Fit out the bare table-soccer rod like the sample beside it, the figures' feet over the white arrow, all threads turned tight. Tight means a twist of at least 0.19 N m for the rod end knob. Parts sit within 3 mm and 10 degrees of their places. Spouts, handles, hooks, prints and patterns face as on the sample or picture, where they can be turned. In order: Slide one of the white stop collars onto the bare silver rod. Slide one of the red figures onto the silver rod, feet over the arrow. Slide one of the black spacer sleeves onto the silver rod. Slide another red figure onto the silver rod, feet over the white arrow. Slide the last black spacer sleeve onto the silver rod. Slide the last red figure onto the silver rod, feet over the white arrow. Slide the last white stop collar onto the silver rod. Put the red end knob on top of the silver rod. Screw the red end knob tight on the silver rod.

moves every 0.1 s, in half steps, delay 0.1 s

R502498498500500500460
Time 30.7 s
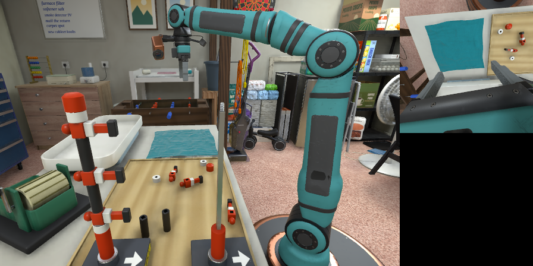C520 R484525482500600500520500402110

R505502493500502500460
R509510485500506498460
R516528468501516496460
R521550453501528492472
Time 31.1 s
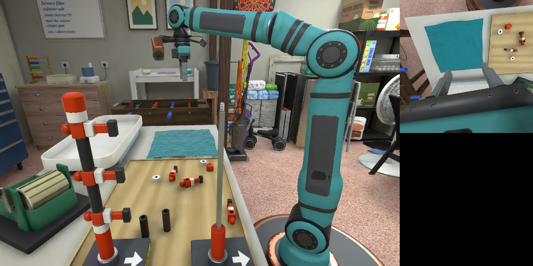C520 R485527480501600500517500401048

R528576436502544488500
R532600422500556486500
R538616413499566484500
R541622406497568481500
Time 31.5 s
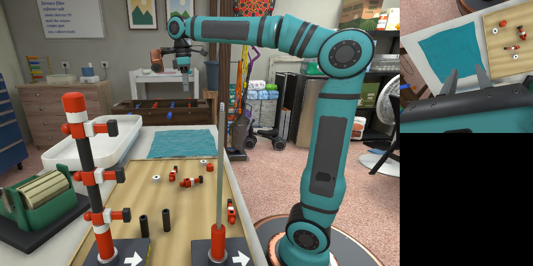C520 R489543468509600499487500401041

R543624404495570481500
R542624402493570481500
R542624402493570483500
R542624400491570484500
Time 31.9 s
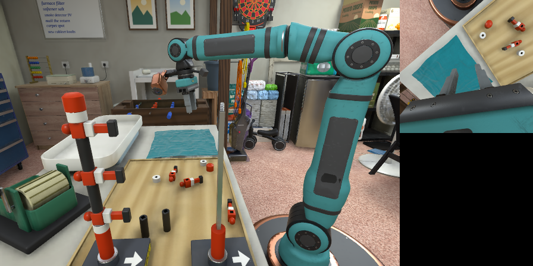C520 R494559456516598492457500410041

R544620400490570486500
R544618402488568486500
R538608411488562488500
R532594424488554490500
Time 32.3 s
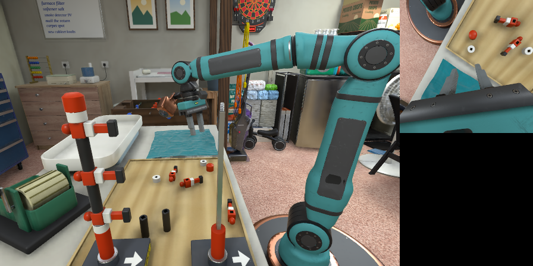C520 R500578441519596481428500431041

R524576443491542492500
R517554460492530497500
R512534476496518497500
hold
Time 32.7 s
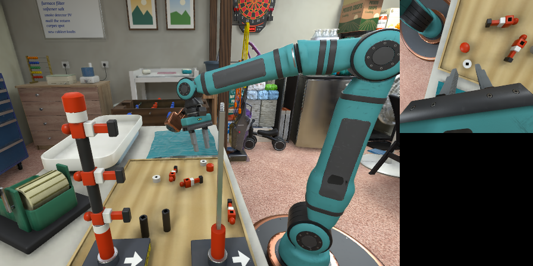C520 R503588434518595473416500446041

hold
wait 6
R504496499
hold
hold
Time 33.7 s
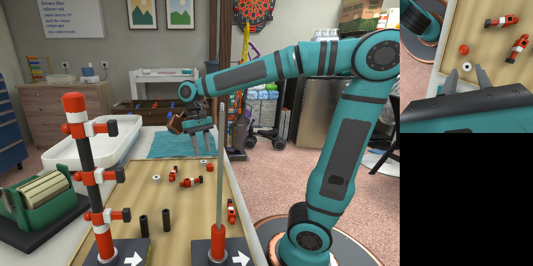C520 R504589433518594472415500447041

hold
R500500500
R500506502
R500514502500502502500
R500528502
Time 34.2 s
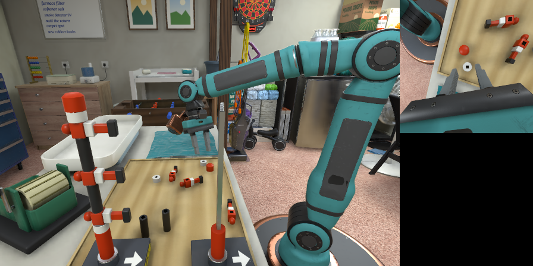C520 R504590433518594472415500447041

R502540500
R502546500
R502546500
R502538498
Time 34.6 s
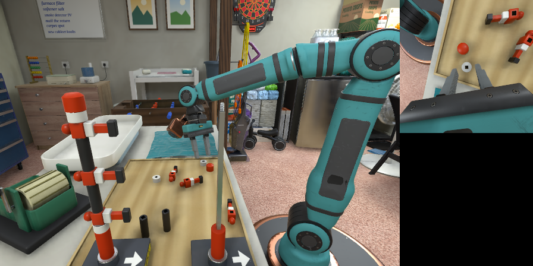C520 R504595434517595472415500448041

R502528498
hold
hold
R500502500
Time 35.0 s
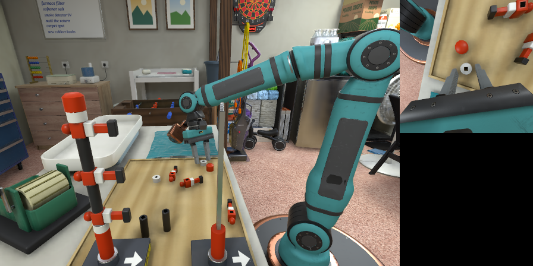C520 R504600433517595472415500448041

hold
R502500500500500500492
hold
R502498498500500500492
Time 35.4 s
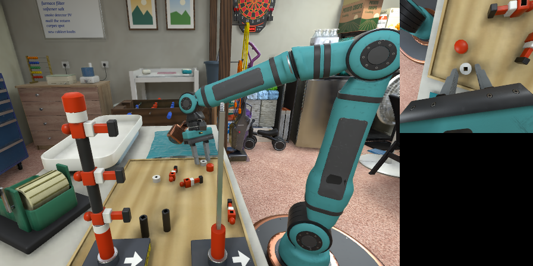C520 R504600434517595472415500448033

hold
R502498498500500500492
hold
R502498500500500500492
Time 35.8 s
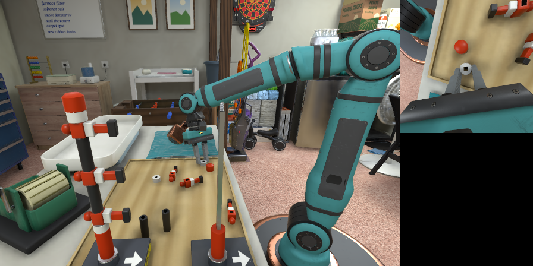C520 R504600434517594472415500448025

hold
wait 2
R501484496
R497470493502502500500
R490440478502504500500
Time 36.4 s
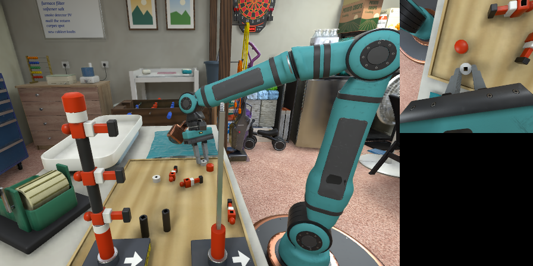C520 R503599433517595472415500448025

R483416460500506500500
R477392435500510500500
R477378411500512500500
R483370391500514500500
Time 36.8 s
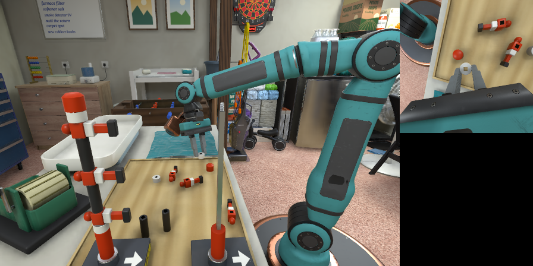C520 R500585426516595472413500451025

R491370379498516502500
R499374370498516502500
R506378365498516502500
R510382362498514500500
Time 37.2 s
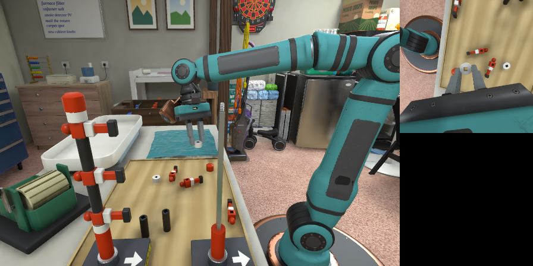C520 R499564405513595471409500459025

R515386358498514500500
R519388357498514500500
R521390358498514500500
R523390356498512500500
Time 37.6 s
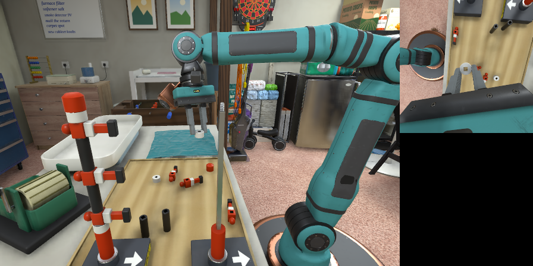C520 R501548384511595471406500466025

R525392356496512499500
R526394354496510499500
R528394355496510499500
R526394352498508500500
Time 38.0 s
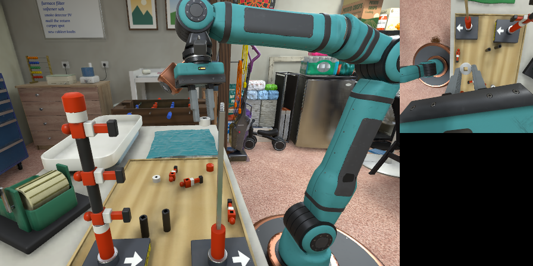C520 R504534365509595470404500471025

R526396352498508500500
R524400354498508500500
R521408358
R515422369
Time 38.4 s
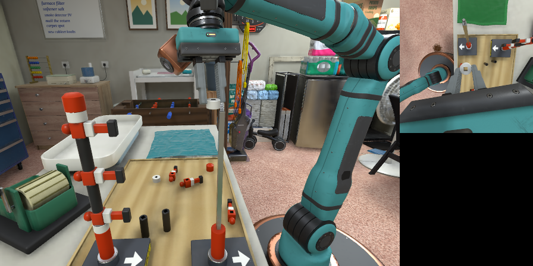C520 R507519343508595470403500475025

R510442384
R505466412
R503488440
R502498466
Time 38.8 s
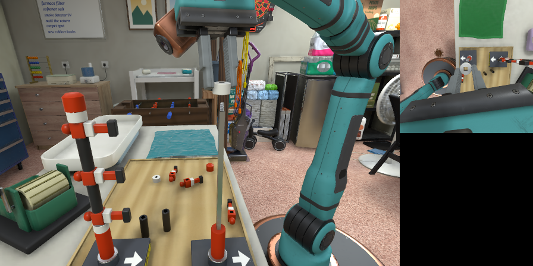C520 R508512328508595469403500475025

hold
hold
hold
hold
hold
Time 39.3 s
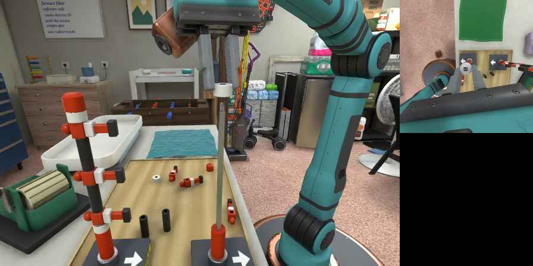C520 R508512326508595469403500475025

hold
hold
R502498502
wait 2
R502502502
R502506502
R502508502
R502510502
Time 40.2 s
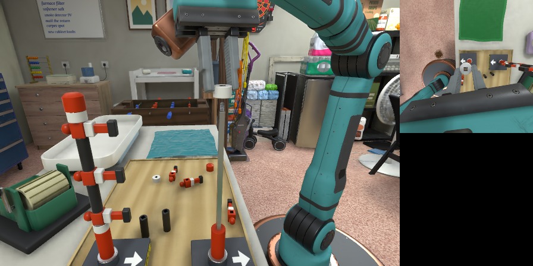C520 R508513326508595469403500475025

R502510500
R502512500
R502512500
R502512502
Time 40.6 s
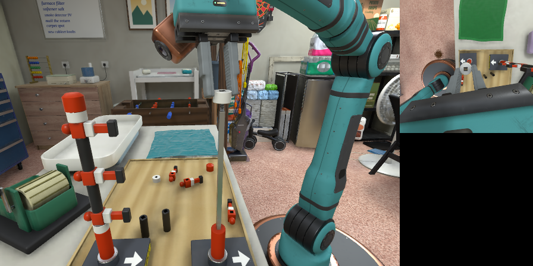C520 R508515326508595469403500475025

R502512502
R502512502
R502512500
R502512500
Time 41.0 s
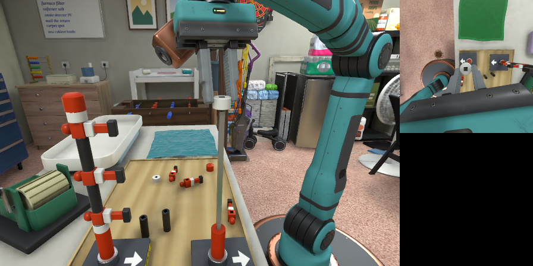C520 R508518326508595469403500475025

R502512500
R502512502
R502514502
R502514502
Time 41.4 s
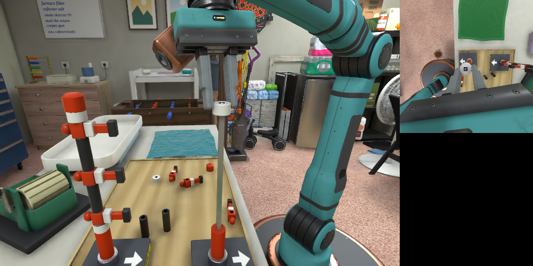C520 R508520326508595469403500475025

R502512500
hold
hold
hold
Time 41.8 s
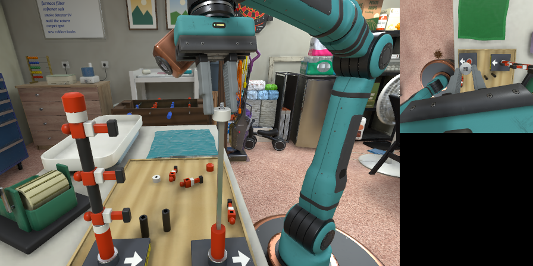C520 R508521326508595469403500475025

hold
R502504502
R502512502
R502526502
R502542500
R502564500
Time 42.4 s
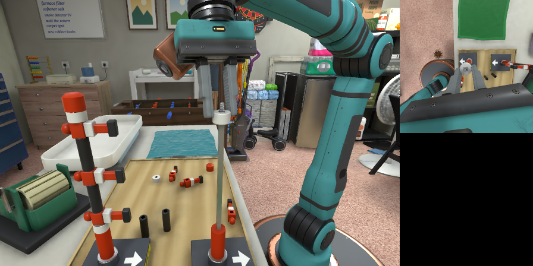C520 R508524326508595469403500475025

R502582500
R502600502
R502608502
R502614502
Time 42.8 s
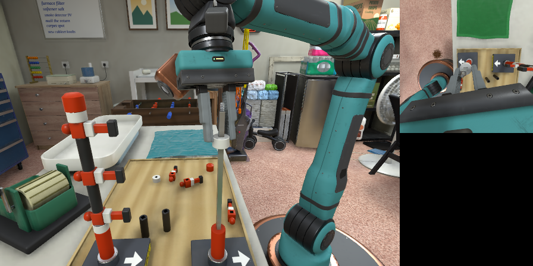C520 R508536326508595469403500475025

R502616502
R502616502
R502612502
R502604500
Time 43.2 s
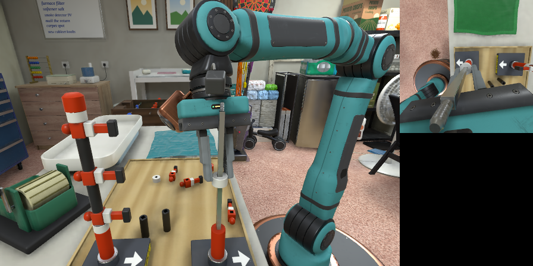C520 R508553326508595469403500475025

R502592500
R502576500
R502562502
R502544502
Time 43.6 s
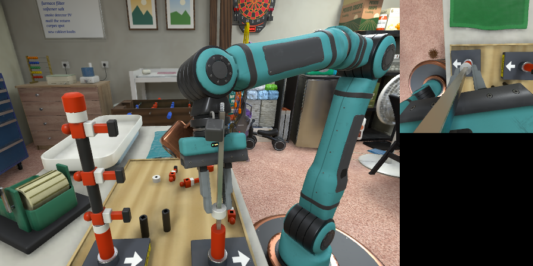C520 R508568326508595469403500475025

R502530502
hold
R502506500500500500527
hold
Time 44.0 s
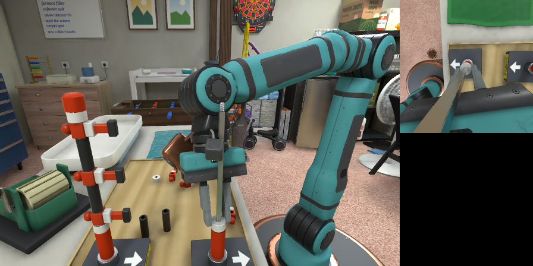C520 R508573326508595469403500475026

hold
hold
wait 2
R492494509
R483490517
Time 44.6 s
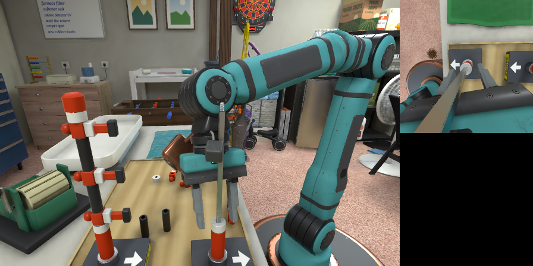C520 R508573326508595469403500475052

R476486532
R474488546
R469498560500502500500
R460514574500506500492
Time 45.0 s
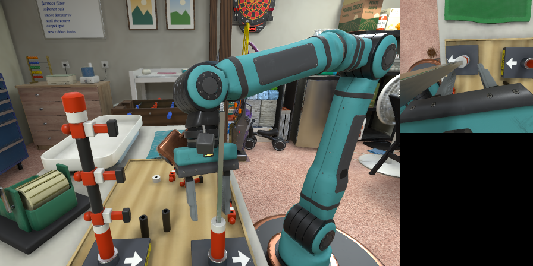C520 R503571333508595468403500475052

R450530597500514500500
R442542620500520500492
R442544642500524502492
R444544657500526502493
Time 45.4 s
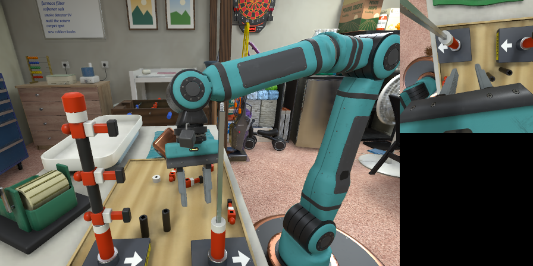C520 R495577350505594467401500485033

R450538666502528500500
R454532671502528500500
R455528673502528500500
R455524673502526500500
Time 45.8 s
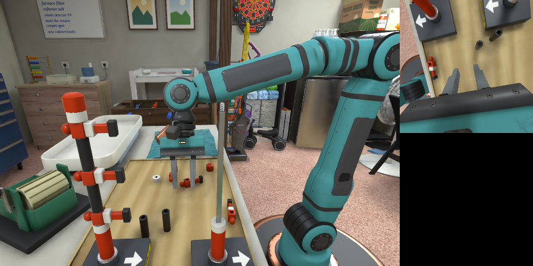C520 R487583375500594466400500499033

R454524669502524500500
R455526663502522500500
R456528643502518500500
R461530619502514500500
